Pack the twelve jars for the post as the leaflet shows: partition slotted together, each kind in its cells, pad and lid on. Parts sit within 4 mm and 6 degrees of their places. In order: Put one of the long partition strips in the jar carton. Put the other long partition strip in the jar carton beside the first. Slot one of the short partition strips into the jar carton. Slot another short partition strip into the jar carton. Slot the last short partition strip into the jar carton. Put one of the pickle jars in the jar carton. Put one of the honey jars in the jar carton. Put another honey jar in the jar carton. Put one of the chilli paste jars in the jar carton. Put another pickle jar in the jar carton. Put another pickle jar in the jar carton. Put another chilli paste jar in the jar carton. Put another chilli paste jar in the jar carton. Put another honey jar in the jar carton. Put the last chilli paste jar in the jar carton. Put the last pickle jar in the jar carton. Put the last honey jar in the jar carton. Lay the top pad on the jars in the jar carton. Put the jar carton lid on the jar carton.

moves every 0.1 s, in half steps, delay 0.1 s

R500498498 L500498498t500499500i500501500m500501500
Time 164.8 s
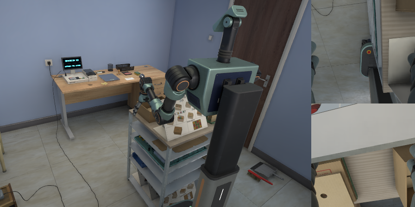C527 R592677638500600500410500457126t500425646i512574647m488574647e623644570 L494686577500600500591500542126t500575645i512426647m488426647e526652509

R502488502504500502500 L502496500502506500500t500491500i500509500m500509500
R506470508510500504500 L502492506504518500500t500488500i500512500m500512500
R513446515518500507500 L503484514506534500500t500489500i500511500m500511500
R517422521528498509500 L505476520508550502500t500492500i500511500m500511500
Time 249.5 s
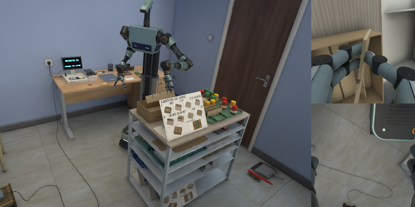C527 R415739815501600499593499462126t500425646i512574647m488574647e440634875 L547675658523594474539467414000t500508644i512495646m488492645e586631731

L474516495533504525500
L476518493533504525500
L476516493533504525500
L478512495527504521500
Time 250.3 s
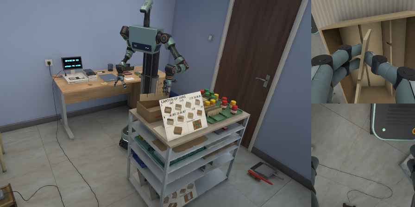C527 R415739815501600500593499462126t500425646i512574647m488574647e440634875 L539680656496600508537509408000t500508644i512495646m488492645e576634721

hold
hold
L504506496506500502500
L506516492512500504500
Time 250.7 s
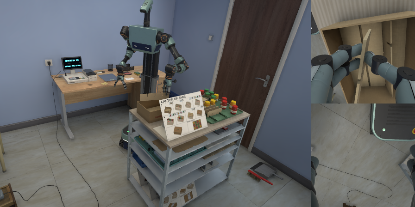C527 R415739815501600499593499462126t500425646i512574647m488574647e440634875 L539681656496599510537511408000t500508644i512495646m488492645e575635721

L504526494510498504500i500522488m500515493
L502536498506496502500
L498542508502488500500
L493542520500480500500
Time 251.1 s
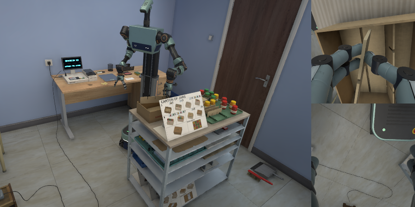C527 R415739815501600500593499462126t500425646i512574647m488574647e440634875 L539689656493599516541517411000t500508644i512495646m488492645e571637721

L491542526500474500500
L489542526500472500500
L489544522500474500500
L491544516498480500500
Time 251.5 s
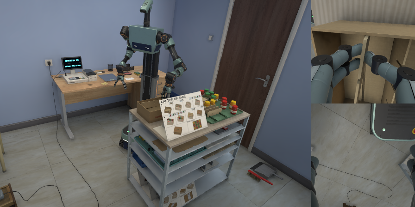C527 R415739815501600499593499462126t500425646i512574647m488574647e440634875 L537699661490598514558517420000t500508644i512495646m488492645e572640726

L494544510
L498538506500496500500
L500520502
hold
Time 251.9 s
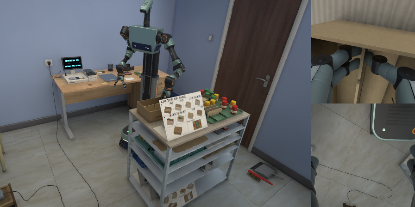C527 R415739815501600499593499462126t500425646i512574647m488574647e440634875 L536707662489598514562517424000t500508644i512495646m488492645e570643728

hold
L500498502
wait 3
L498498504
hold
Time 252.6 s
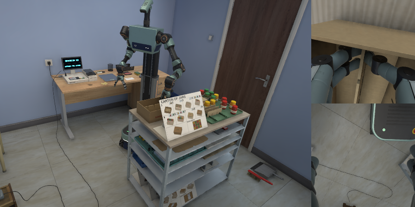C527 R415739815501600499593499462126t500425646i512574647m488574647e440634875 L536707662489599514562517424000t500508644i512495646m488492645e570643728

hold
hold
L500500500
L500504498
L500508498500500502500
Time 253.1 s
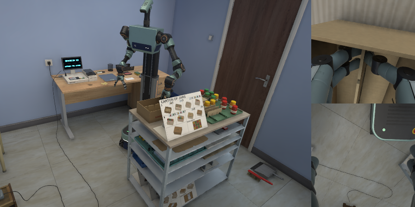C527 R415739815501600499593499462126t500425646i512574647m488574647e440634875 L536707662489599514562517424000t500508644i512495646m488492645e569643728

L500510500
L500510502
L500510502
hold
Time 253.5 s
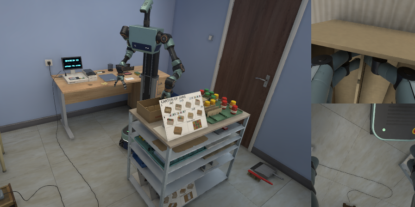C527 R415739815501600499593499462126t500425646i512574647m488574647e440634875 L537710661489598514562518424000t500508644i512495646m488492645e568644728

L498500502
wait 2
Lt500483491i500517491m500511496
Lt500494498i500506498m500504499
Lt500501500i500499500m500499500
Lt500502500i500498500m500498500
Lt500503499i500497499m500497499
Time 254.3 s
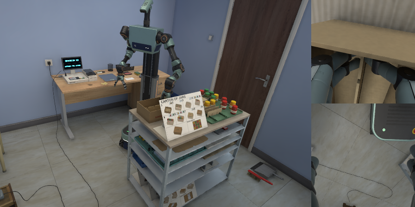C527 R415739815501600499593499462126t500425646i512574647m488574647e440634875 L536710662489598514562518424001t500510644i512493647m488491646e568644728

Li500497500m500497500
Lt500502500i500498500
Li500495501
L500496502t500502501i500495500m500498501
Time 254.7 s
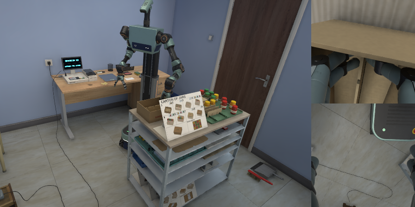C527 R415739815501600499593499462126t500425646i512574647m488574647e440634875 L536710661489598514562518424007t500513644i512490646m488488645e568644728

L500486502t500503501
L500474502m500498501
L500464500t500502501
L500460498
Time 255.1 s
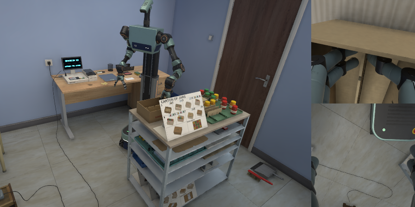C527 R415739815501600499593499462126t500425646i512574647m488574647e440634875 L536707662489598514562518424012t500515645i512486646m488486646e570643728

L497466484496502496500
L493476464492502494500
L490488444484504487500
L487494427479508483500
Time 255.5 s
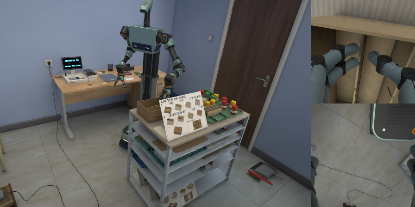C527 R415739815501600499593499462126t500425646i512574647m488574647e440634875 L536701656492599509562512422013t500516645i512486646m488486646e566643724

L487498423477510481500
L489498427477508483500
L490502444481506487500
L493506464488504492500
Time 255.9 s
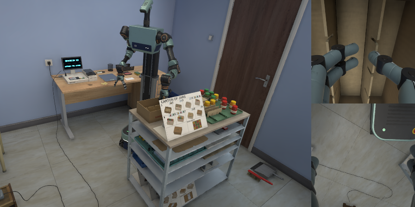C527 R415739815501600500593499462126t500425646i512574647m488574647e440634875 L534701639505600494557492418013t500516645i512486646m488486646e554644718

L499504484
hold
hold
hold
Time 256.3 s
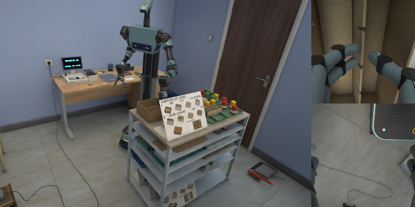C527 R415739815501600500593499462126t500425646i512574647m488574647e440634875 L533702636507599490556488418013t500516645i512486646m488486646e552644717

hold
hold
L500512502
L500528502
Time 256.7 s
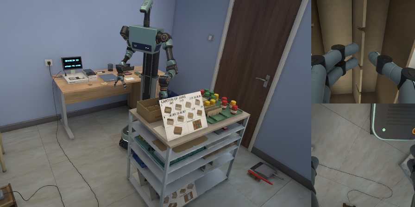C527 R415739815501600499593499462126t500425646i512574647m488574647e440634875 L533703636507599490556488418013t500516645i512486646m488486646e552644718

L498530502
L498524502
L498512502504500504500
L498502506510498508500i500499500
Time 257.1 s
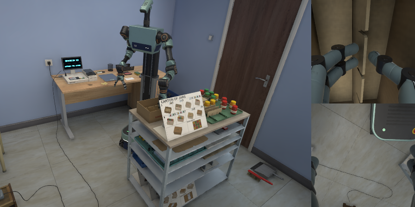C527 R415739815501600499593499462126t500425646i512574647m488574647e440634875 L533708636506599491556489418013t500516645i512486646m488486646e550645717

L498496506514498509500t500497499i500502499m500502499
L498496506514500509500t500497500i500502500m500502500
L498498506512502508500t500496498i500503499m500503499
L498498506512500508500t500498501i500501501m500502501
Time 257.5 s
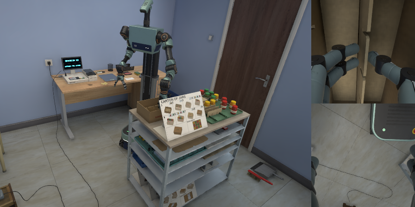C527 R415739815501600499593499462126t500425646i512574647m488574647e440634875 L532708637499600501556501417009t500513645i512487646m488487646e550642714

L498496504510500508500t500497499i500501499m500502499
L498496504508500506500t500491497i500506498m500507498
Lt500499500i500501500m500502500
Lt500495498i500504499m500505499
